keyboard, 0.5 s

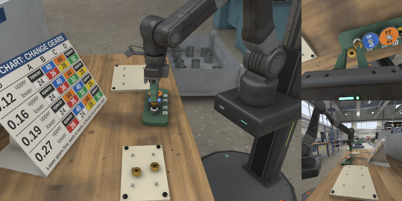R 14 431 771, 0 100 0, 21 0 98, 24. Camera 529, 0 50 86, 100 0 0

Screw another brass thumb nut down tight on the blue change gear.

> d2 f7 w52 q20 x10
